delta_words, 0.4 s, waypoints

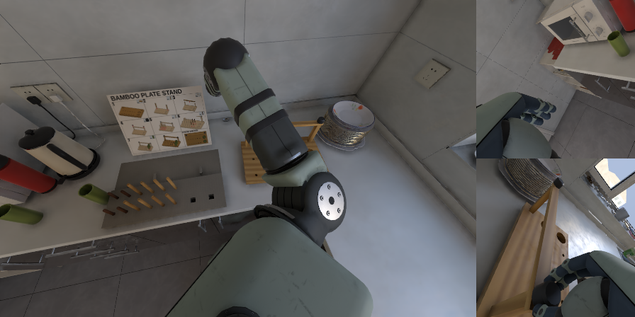R 48 513 524, 1 100 0, 94 -1 -34, 22, tips 13 22 104, 20 57 105, 5 56 105, -9 36 47. L -570 346 -171, -1 100 0, 99 1 -12, 81, tips 13 10 103, 18 -89 104, 3 -89 105, -11 -90 102. Base. Head -48 56. Camera 1501, 0 83 55, 100 0 0

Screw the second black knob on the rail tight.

R right 1 near 1 cw 43 close 15t502511497i499493498m500496498r500499501 L right 1 B500500500 E501500
